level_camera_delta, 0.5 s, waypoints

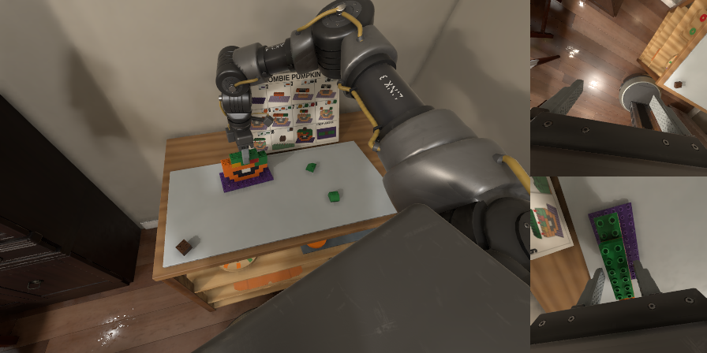R -73 487 506, 0 100 1, 32 1 -95, 48. L -573 239 105, 0 100 0, 87 0 50, 110. Base. Head -30 50. Camera 615, 0 77 64, 100 0 0

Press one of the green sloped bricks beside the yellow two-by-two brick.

R550453508499517500500 L500500500 B500500500
